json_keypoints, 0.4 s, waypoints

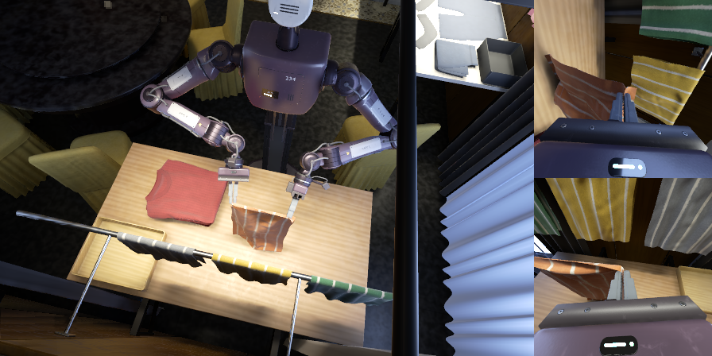R 525 -90 1200, 84 14 -53, 21 -97 7, 3. L 528 127 1187, 83 -15 -53, 54 0 84, 2. Base. Camera 942 78 2265, -45 -5 -89, -20 98 4
{"right": {"points": [424.6, -106.9, 1263.5, 522.7, -78.3, 1199.5, 527.6, -100.8, 1201.2]}, "left": {"points": [427.4, 144.9, 1250.0, 533.4, 126.5, 1195.8, 521.7, 126.5, 1177.3]}, "base": [0.0, 0.0, 0.000]}

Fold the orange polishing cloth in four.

{"right": {"points": [396.4, -110.3, 1248.9, 489.4, -77.0, 1179.5, 495.5, -101.9, 1180.6]}, "left": {"points": [397.9, 150.1, 1234.4, 499.9, 127.4, 1174.5, 488.2, 127.5, 1158.0]}, "base": [-0.1, 0.1, 0.000]}
